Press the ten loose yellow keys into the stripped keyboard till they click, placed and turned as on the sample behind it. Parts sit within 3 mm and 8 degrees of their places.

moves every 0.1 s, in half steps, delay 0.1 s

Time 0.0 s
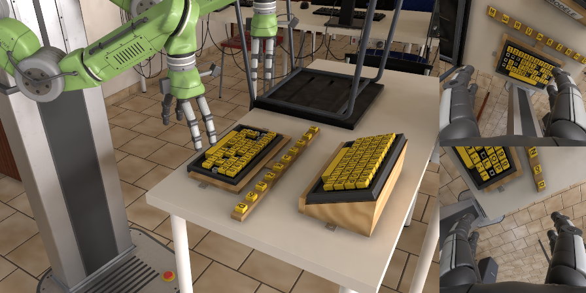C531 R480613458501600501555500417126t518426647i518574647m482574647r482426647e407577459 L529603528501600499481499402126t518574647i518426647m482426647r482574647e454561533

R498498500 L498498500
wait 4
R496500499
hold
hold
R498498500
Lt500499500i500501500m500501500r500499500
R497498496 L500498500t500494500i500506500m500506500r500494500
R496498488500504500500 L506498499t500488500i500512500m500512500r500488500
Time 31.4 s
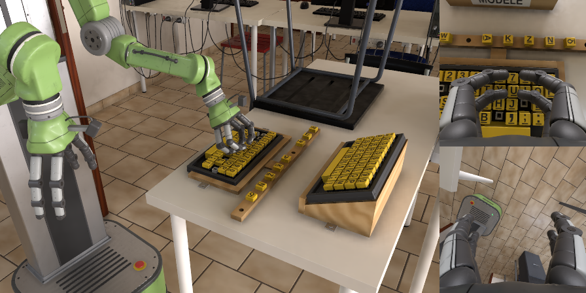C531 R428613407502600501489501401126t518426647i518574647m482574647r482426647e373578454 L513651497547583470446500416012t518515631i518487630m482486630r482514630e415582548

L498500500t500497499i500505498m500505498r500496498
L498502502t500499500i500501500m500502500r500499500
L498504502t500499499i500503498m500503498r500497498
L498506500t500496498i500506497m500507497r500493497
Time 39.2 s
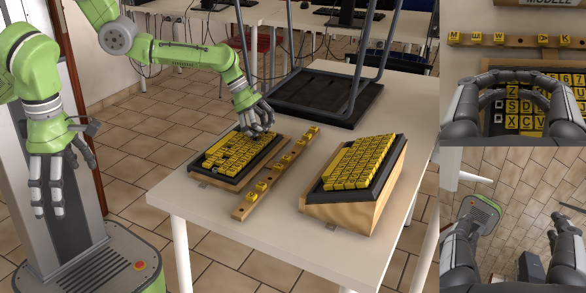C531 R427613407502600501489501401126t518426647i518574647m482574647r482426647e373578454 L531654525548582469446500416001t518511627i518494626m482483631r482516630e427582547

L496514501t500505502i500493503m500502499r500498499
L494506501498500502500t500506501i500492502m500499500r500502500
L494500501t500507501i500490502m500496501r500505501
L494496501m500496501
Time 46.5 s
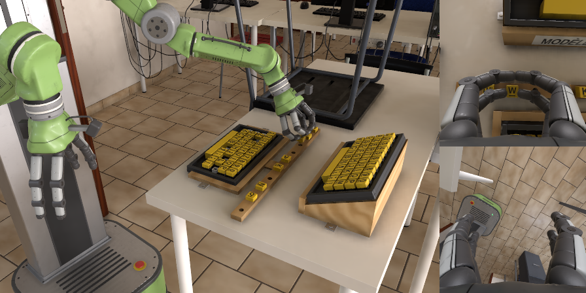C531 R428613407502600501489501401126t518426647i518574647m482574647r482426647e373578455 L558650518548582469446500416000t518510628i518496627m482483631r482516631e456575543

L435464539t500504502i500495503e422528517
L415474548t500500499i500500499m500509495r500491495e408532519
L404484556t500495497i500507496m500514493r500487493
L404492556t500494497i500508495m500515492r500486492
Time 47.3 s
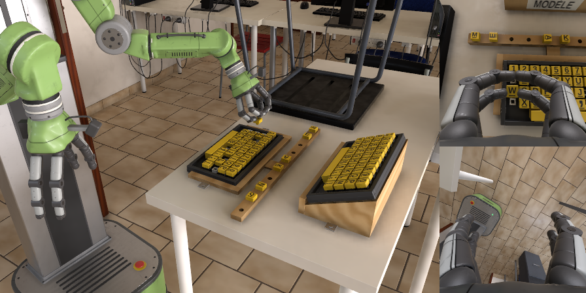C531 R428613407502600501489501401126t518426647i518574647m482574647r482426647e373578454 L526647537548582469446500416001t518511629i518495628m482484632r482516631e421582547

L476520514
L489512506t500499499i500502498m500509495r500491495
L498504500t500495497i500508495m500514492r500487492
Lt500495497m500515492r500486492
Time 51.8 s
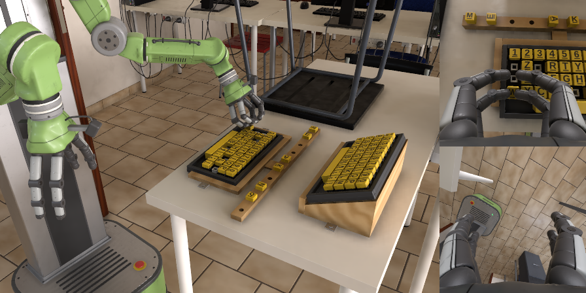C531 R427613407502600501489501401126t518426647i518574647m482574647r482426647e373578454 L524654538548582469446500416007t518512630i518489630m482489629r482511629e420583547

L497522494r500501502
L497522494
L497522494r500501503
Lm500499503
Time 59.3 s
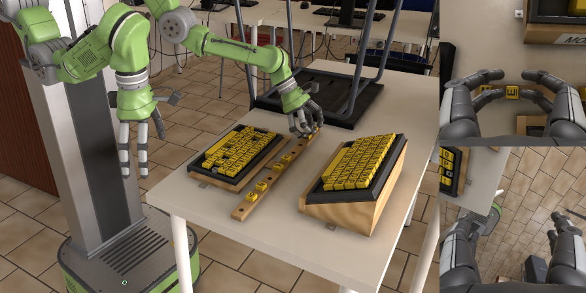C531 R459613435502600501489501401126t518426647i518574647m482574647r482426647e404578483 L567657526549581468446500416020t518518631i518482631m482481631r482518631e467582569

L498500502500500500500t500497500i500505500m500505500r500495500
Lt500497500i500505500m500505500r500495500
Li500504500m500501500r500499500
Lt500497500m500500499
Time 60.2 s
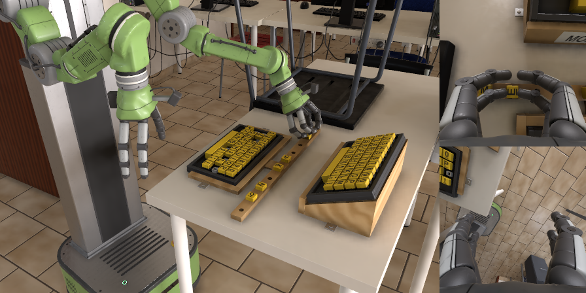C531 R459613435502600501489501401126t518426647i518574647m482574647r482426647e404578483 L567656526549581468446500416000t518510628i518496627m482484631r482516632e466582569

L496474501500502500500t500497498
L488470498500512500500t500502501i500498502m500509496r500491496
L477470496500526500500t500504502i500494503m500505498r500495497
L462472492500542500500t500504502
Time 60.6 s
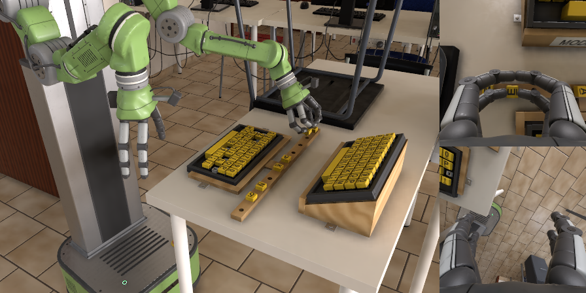C531 R459613435502600501489501401126t518426647i518574647m482574647r482426647e404578483 L565650526546581464439500421000t518511628i518495627m482484631r482516632e464581570

L445476488500554500500t500499500i500500499m500509495r500491495
L437480488500560500500t500495497i500507496m500514492r500486492
L435486486500562500500i500508496m500515492r500485492
L435490486498562500500
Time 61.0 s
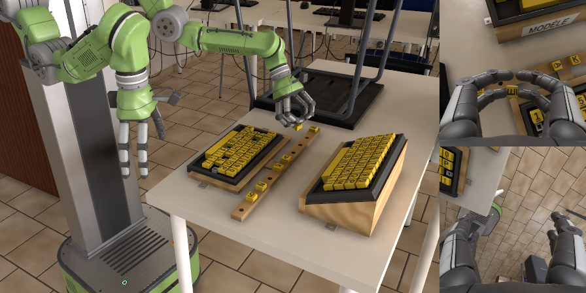C531 R459613435502600501489501401126t518426647i518574647m482574647r482426647e404578483 L553646523529582450413501451000t518509627i518496626m482484631r482516631e461581572

L435492488498564500500t500499500i500501500m500512494r500488494
L434496490500564502500t500504502i500495503m500506497r500494497
L432498491500562502500t500504502i500494503m500505498r500495498
L431500489500562502500
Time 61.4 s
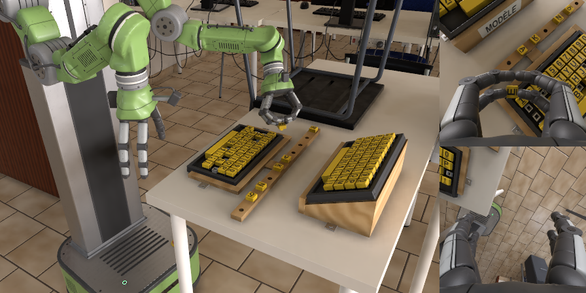C531 R459613435502600501489501401126t518426647i518574647m482574647r482426647e404578483 L539645520505581442400501494003t518512629i518493628m482484631r482516631e461581572

L432506491500562502500t500499499i500502499m500510495r500491495
L434510492500564502500t500495497i500508495m500514492r500486492
L442514495498562502500t500494497m500515492r500485492
L457518497498552502500t500496498i500505497
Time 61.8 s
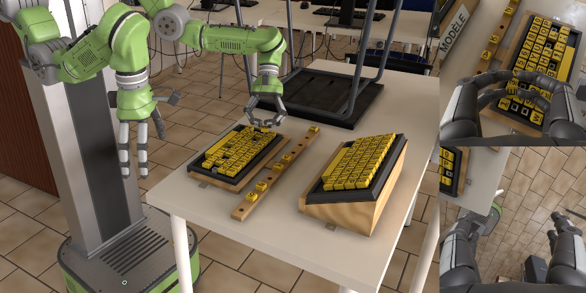C531 R459613435502600501489501401126t518426647i518574647m482574647r482426647e404578483 L526647518482582445405501532000t518510627i518496626m482484631r482516631e465580571

L471520498500538502500t500499500i500501500m500512493r500488493
L484514501500522500500t500504502i500495503m500506497r500494497
L494506501500510500500t500504502i500494503m500505497r500495497
Lm500505498r500495498
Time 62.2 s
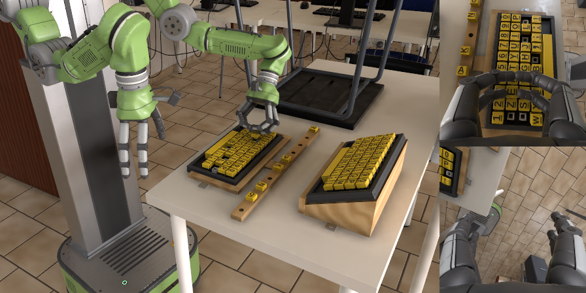C531 R459613435502600501489501401126t518426647i518574647m482574647r482426647e404578483 L521650518469581450415501553003t518512629i518493628m482483631r482516631e468580570

L498500500t500499499i500502499m500510495r500491495
Lt500495498i500508496m500514493r500486493
Lt500495497i500508495m500515492r500485492
Li500505497
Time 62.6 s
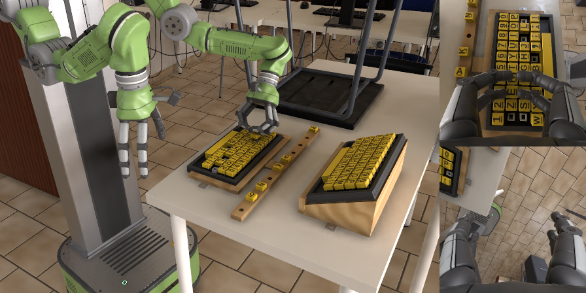C531 R459613435502600501489501401126t518426647i518574647m482574647r482426647e404578483 L521650518469581451416500554000t518510628i518496627m482484631r482516631e468580570

Lt500500501i500501500m500512494r500488494
L498504502502500500500t500504503i500494504m500505498r500495498
L498510502i500494503
L498512500t500500499i500499500m500510495r500490495
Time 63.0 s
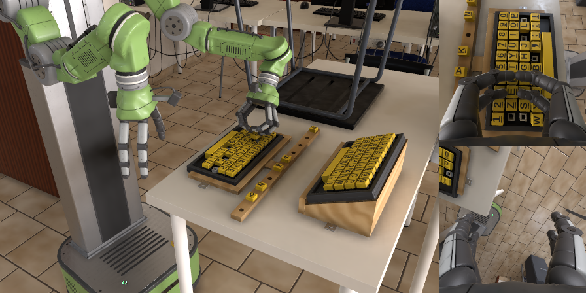C531 R459613435502600501489501401126t518426647i518574647m482574647r482426647e404578483 L521651518469582451416500554004t518512630i518493629m482484631r482516631e469580570

L500510500t500491494i500513491m500521487r500480487
L500508500t500485489i500522483m500529478r500471478
L498506500t500487491m500530477r500470477
L496512501t500492495i500513490m500526482r500474482
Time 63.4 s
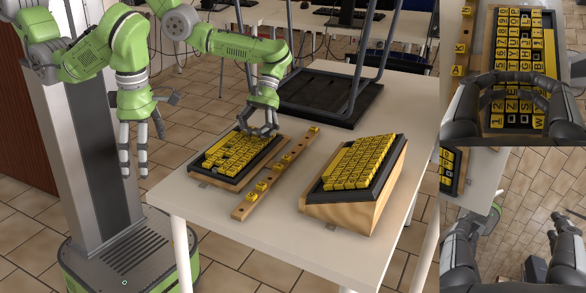C531 R459613435502600501489501401126t518426647i518574647m482574647r482426647e404578483 L521653518469582451416500554000t518508626i518497626m482484631r482516631e469580569

L494516499t500497498i500508494m500521487r500479487
L492520499t500501500i500502498m500515492r500484492
L492520499t500503501i500499500m500512494r500488494
L492514501t500505502i500494502m500508496r500492496
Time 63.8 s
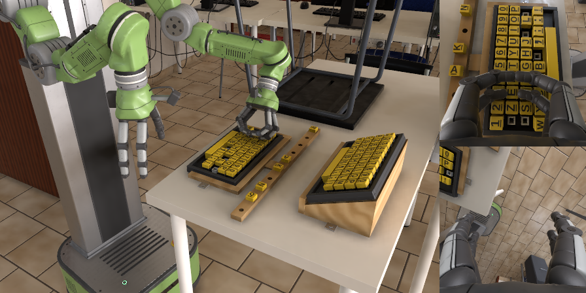C531 R459613435502600501489501401126t518426647i518574647m482574647r482426647e405578483 L521655518470582452416501554000t518511627i518496626m482484630r482517630e469580569

L494510503t500509504i500487504m500501499r500499499
L496504503t500511503i500483504m500496500r500504500
L499500504i500486503m500495501r500506501
Lm500494502r500506502
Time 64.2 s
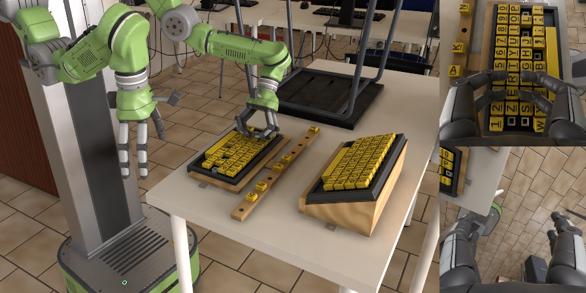C531 R459613435502600501489501401126t518426647i518574647m482574647r482426647e405578483 L521655518469582452416500554026t518522630i518480630m482482629r482519629e469581569

L498498502m500494503r500506502
L496498503m500494503
L496498503t500499500i500501500m500495502
L496494501i500501500r500502501
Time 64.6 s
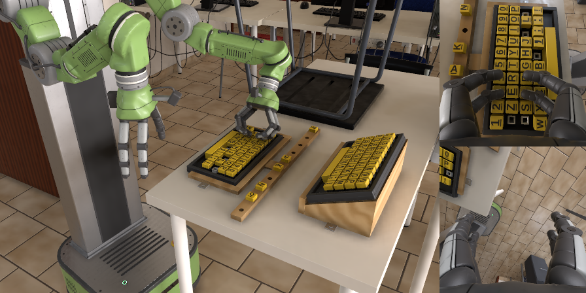C531 R459613435502600500489501401126t518426647i518574647m482574647r482426647e404578483 L521654518469582451416500554028t518522630i518478630m482478631r482523631e469580569

L498488500t500496500i500503500m500501500r500498500
L500484500t500495501i500505501m500505500r500495500
L500484500i500504500m500506499r500494499
L498488500t500498500i500503500m500506500r500495500
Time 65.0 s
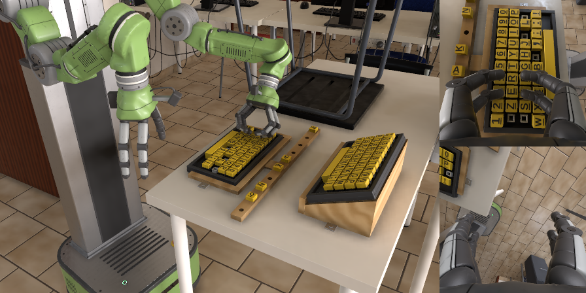C531 R459613435502600501489501401126t518426647i518574647m482574647r482426647e404578483 L521652518469582451415500553019t518517631i518482631m482480631r482520631e469580569

Lt500498498i500506497m500506497r500494497
Lt500501500i500501500m500502500r500498500
Lt500499499i500505498m500505498r500495498
Lt500500501i500501501m500501501r500499501
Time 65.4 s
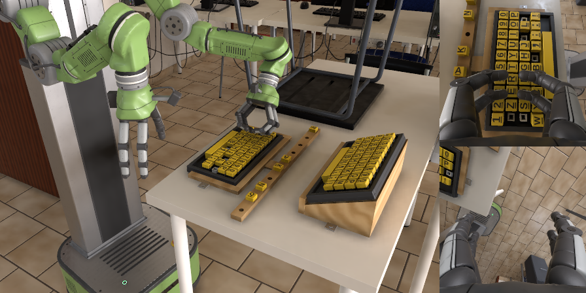C531 R459613435502600501489501401126t518426647i518574647m482574647r482426647e404578483 L521651518469582451416500554014t518516630i518486629m482486629r482514629e469580570

L498500498500502500500t500496501i500503501m500504501r500496501
L497502496t500496500
L497502496t500498499i500502499m500502499r500498499
L498502498t500496497i500507496m500507496r500493496
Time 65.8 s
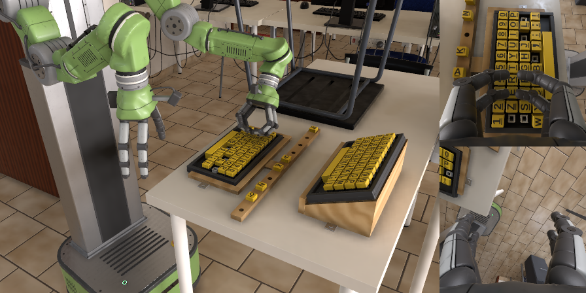C531 R459613435502600501489501401126t518426647i518574647m482574647r482426647e404578483 L521652517468582452416500554008t518513630i518488630m482488630r482512630e469580569

L498504500t500500499i500502499m500502499r500498499
L498506500t500498500i500504499m500504499r500496499
L498510502t500500502i500497502m500497502r500503502
L496514503i500497502m500497502r500503502
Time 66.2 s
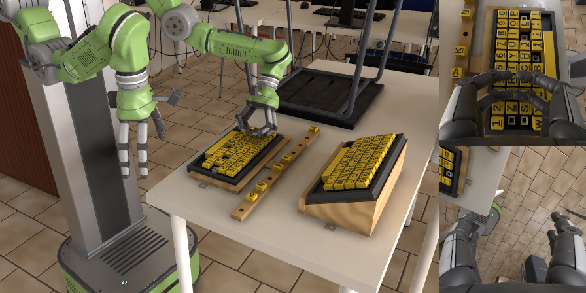C531 R459613435502600501489501401126t518426647i518574647m482574647r482426647e404578483 L521654517469582452416500554004t518511630i518491629m482491629r482509629e469580569

L494516503
L492518501
L490518502m500497502r500502502
L490516502r500503503
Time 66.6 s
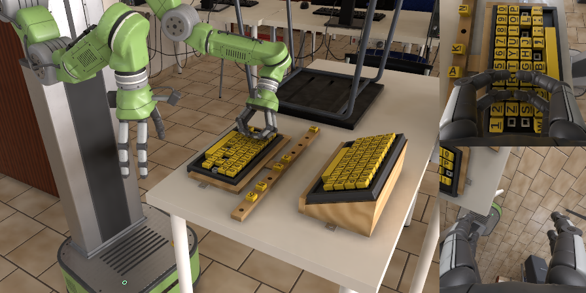C531 R459613435502600500489501401126t518426647i518574647m482574647r482426647e404578483 L521655518470582452416501554006t518511631i518489630m482490628r482510628e469580569

Lm500497503
Lm500497504r500504504
Lm500496504
Lm500496505r500505505
L492512501m500495505
L496496503r500506506
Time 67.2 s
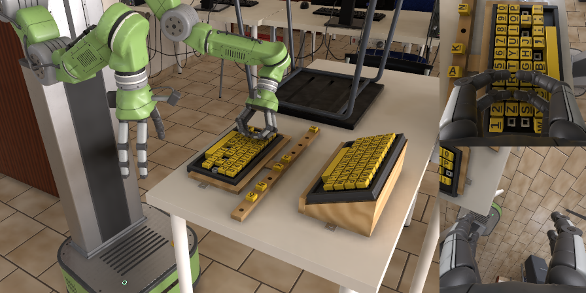C531 R459613435502600501489501401126t518426647i518574647m482574647r482426647e405578483 L521655518470582452416501554006t518511631i518489630m482491629r482510628e469581569

L502480500t500503500i500497500m500491505r500509506
L515468481502500500500t500509500i500491500m500485504r500515504
L529464463507502495500t500509500i500491500m500490499r500511499e525492482
L543474440515502490500i500493500m500496498r500504497e543488465
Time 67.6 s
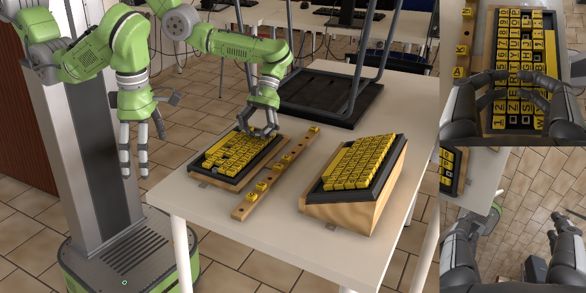C531 R459613435502600501489501401126t518426647i518574647m482574647r482426647e405578483 L523651515470583453416500554017t518517631i518484630m482480634r482521634e472579567

L553490427518502487500m500501497r500499497e559480450
L560502422520500487500
L557512428520500487500
L544518444518500487500
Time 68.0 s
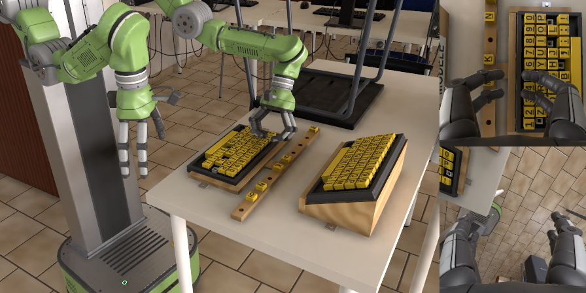C531 R459613435502600500489501401126t518426647i518574647m482574647r482426647e405579483 L535650501476591465417499555026t518521631i518479630m482479631r482522631e485574556

L529522463512500488500
L513518482507500491500
L503510495
hold
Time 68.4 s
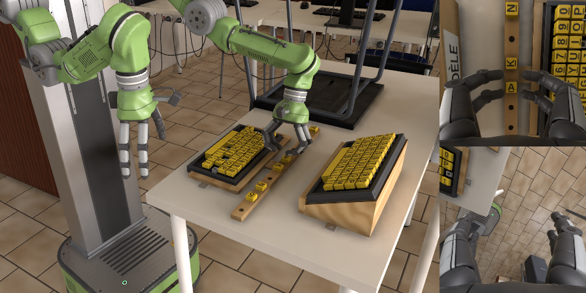C531 R459613435502600501489501401126t518426647i518574647m482574647r482426647e404579483 L541654494482595473417500556026t518521631i518479630m482479630r482522631e489571550

hold
hold
hold
hold
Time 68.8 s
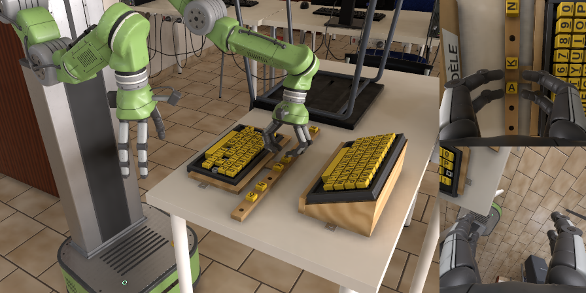C531 R459613435502600501489501401126t518426647i518574647m482574647r482426647e404579483 L540655494482595473417500556026t518521631i518479630m482479630r482522631e489571550

hold
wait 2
L500506500500498500500
L502514500
L500514500502498500500
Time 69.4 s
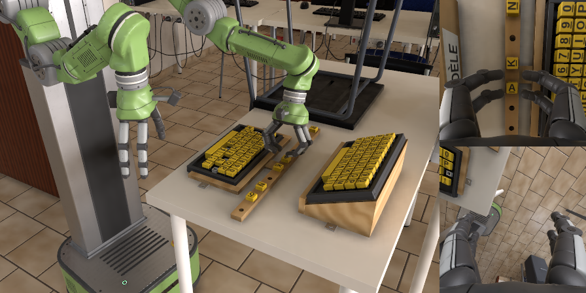C531 R459613435502600501489501401126t518426647i518574647m482574647r482426647e404579483 L541656494482595473416500555026t518521631i518479630m482479630r482522631e490571550

L498512500t500497500i500503500m500503500r500497500
L498508500500500500500t500495500i500508500m500508500r500491500
Lt500495500i500505500m500510500r500493500
Li500505500m500505500r500495500
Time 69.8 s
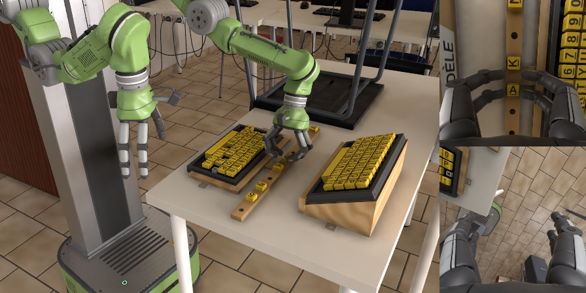C531 R459613435502600501489501401126t518426647i518574647m482574647r482426647e404579483 L541658494482595473416500555016t518516631i518484631m482484631r482516631e491571549

Lt500498500i500505500m500500499r500499500
Lt500498500i500504500m500500499r500499499
L498500500t500497500
Lt500501499m500502499r500498498
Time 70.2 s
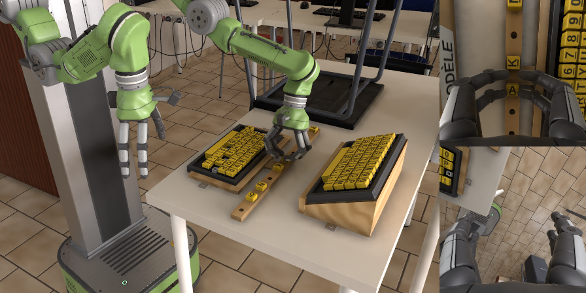C531 R459613435502600501489501401126t518426647i518574647m482574647r482426647e404579483 L541658494482595473416500555009t518514631i518489630m482484631r482516631e491571549

Lt500499498i500504497m500506497r500493497
L498492500t500496497i500508495m500511495r500489495
L498486502t500493497i500511494m500514493r500486493
L498478502i500508496
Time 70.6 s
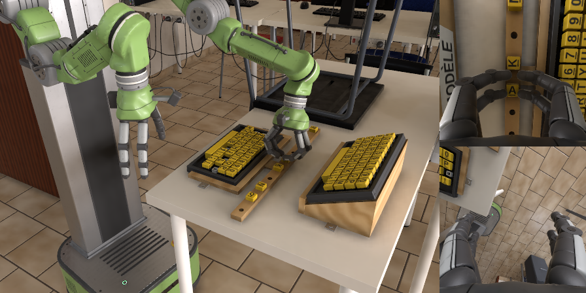C531 R459613435502600501489501401126t518426647i518574647m482574647r482426647e404579483 L541657494482595473416500555001t518511628i518494627m482484631r482516631e491571549

L496472503500498500500i500504498
L497468507500488500500t500502501i500498502m500508496r500492496
L494470515500474500500t500505502i500494503m500504498r500496498
L493474530500458500500
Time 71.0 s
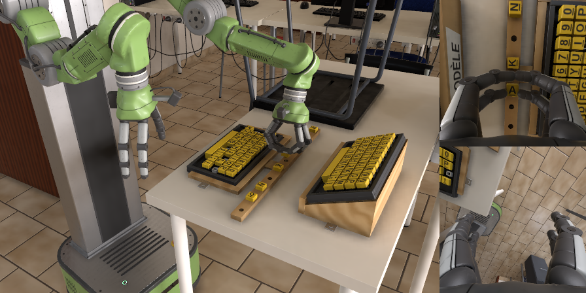C531 R459613435502600501489501401126t518426647i518574647m482574647r482426647e404579483 L541652495484595473413500550000t518510628i518496627m482484631r482516631e486572552

L490478542500446500500t500500499i500500499m500508496r500491496
L487482549500440500500t500495497i500507496m500513493r500487493
L488486551500438500500t500494497m500514493r500486493
L488490553500438500500
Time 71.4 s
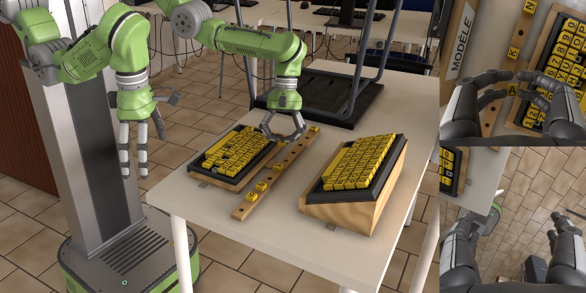C531 R459613435502600501489501401126t518426647i518574647m482574647r482426647e404579483 L539648503496595468401500513000t518510627i518496626m482484631r482516631e474577561

L488492555500438500500t500499500i500501500m500511494r500488494
L489496556500438500500t500504502i500495503m500505497r500495497
L489498556500438500500i500494503m500504498r500496498
L487502559500438500500
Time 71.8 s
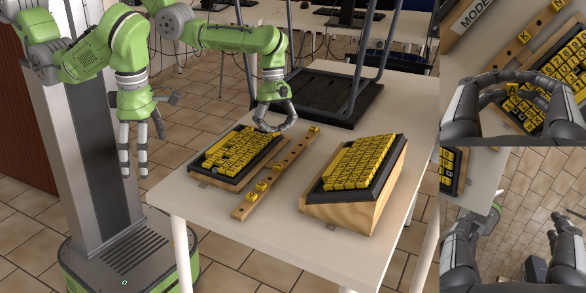C531 R459613435502600501489501401126t518426647i518574647m482574647r482426647e405579483 L537646516511595470407500463003t518512629i518493628m482484631r482516631e461579569

L487504557500440498500t500499500i500502499m500508496r500491496
L486512555500440500500t500495498i500508496m500513493r500487493
L490514550500442500500t500495497i500508495m500514492r500486492
L492518538502450500500i500505497
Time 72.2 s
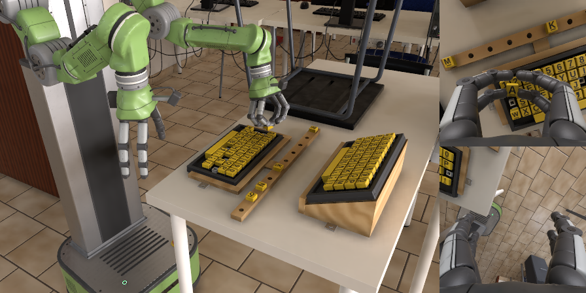C531 R459613435502600501489501401126t518426647i518574647m482574647r482426647e405579483 L535648526522595476427499431000t518510628i518496627m482484631r482516631e452579574

L496520525502462498500t500499500i500501500m500511494r500488494
L498516512502478500500t500504502i500495503m500505498r500495498
L499508504500490500500i500494503m500504498r500496498
hold
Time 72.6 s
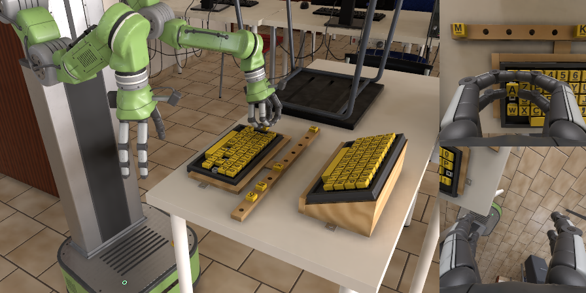C531 R459613435502600501489501401126t518426647i518574647m482574647r482426647e405579483 L535652530527595483446500416003t518512629i518493628m482484631r482516631e450580575

Lt500499500i500502499m500509496r500491496
Lt500495498i500507496m500513493r500487493
Lt500495497i500508495m500514492r500486492
Lt500495497i500507496m500516491r500484491e502486500
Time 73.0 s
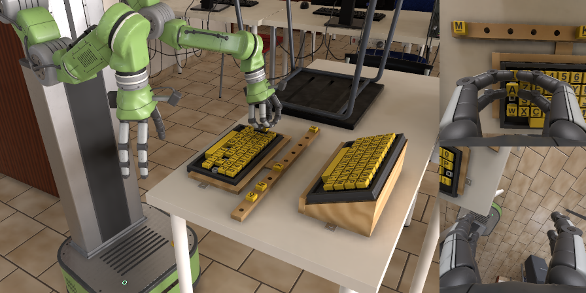C531 R459613435502600501489501401126t518426647i518574647m482574647r482426647e405579483 L535652531527595483446500416000t518510628i518496626m482484631r482516631e450580575

L496504503500502500500t500495497i500507496m500518489r500481489
L494510503500504498500t500499499i500502499m500513493r500487493
L494512503t500504502i500496502m500506497r500494497
L496510501t500505502i500494503m500504498r500496498
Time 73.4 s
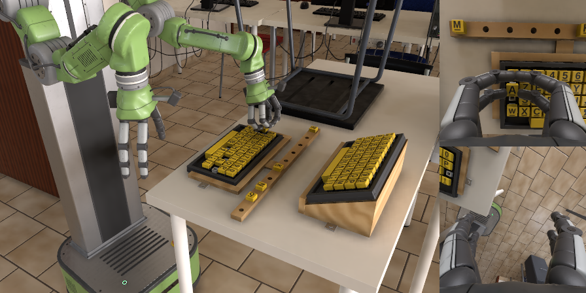C531 R459613435502600501489501401126t518426647i518574647m482574647r482426647e404578483 L534653531527595482445500417000t518509627i518497626m482484631r482516631e449578575

L498508500
L498508500t500495497i500506496m500515492r500485492
L498510500t500487492i500518487m500524484r500476484
L498514502t500484490i500522483m500529478r500471478
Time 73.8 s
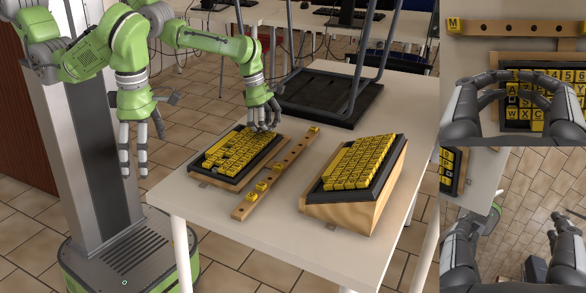C531 R459613435502600501489501401126t518426647i518574647m482574647r482426647e404578483 L534655531528594482444500417000t518510627i518496626m482483631r482516631e449579575

L498518502t500490494i500516489m500528481r500473481
L498522502t500493496i500512491m500525484r500475484
L498518500t500498498i500505495m500519489r500481489
L498512502t500508503i500491501m500506497r500494497
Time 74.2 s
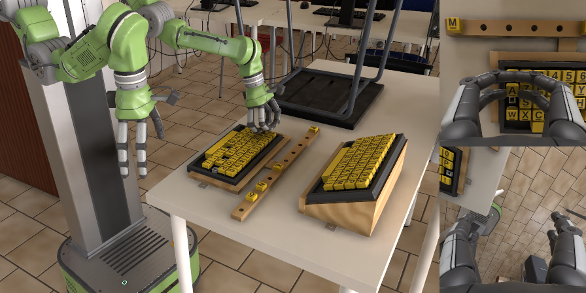C531 R459613435502600501489501401126t518426647i518574647m482574647r482426647e405578483 L534656531528594482444501417000t518508626i518497626m482483629r482516629e450579575

L500506500t500515506i500481505m500497501r500504501
L500502500t500514505i500481505m500495501r500506501
L500498500t500508501m500494502r500506502
Lt500502499i500495501
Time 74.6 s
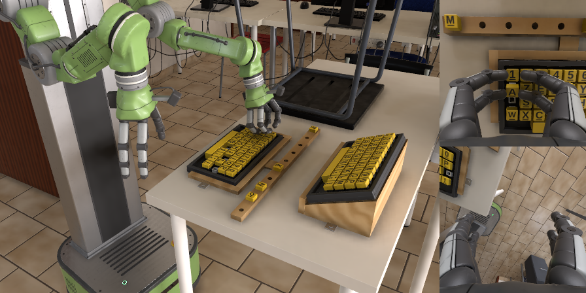C531 R459613435502600501489501401126t518426647i518574647m482574647r482426647e405578483 L534656531527595482444500417028t518523631i518479630m482479630r482520630e450579575

Lm500499500
L498494500t500499500
L498490500r500499500
L498486500t500496500i500503500m500503500r500497500
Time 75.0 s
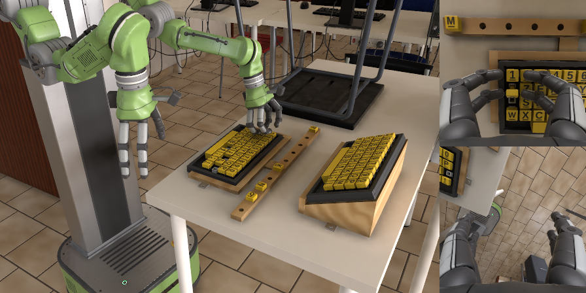C531 R459613435502600501489501401126t518426647i518574647m482574647r482426647e404578483 L534655531527594482444500417029t518522630i518478631m482478630r482522631e449579575

L498484502t500495500i500505500m500505500r500495500
L500484502i500505500r500495500
Lt500500499i500503499m500502499r500497499
L498496500t500495497i500510495m500510495r500490495
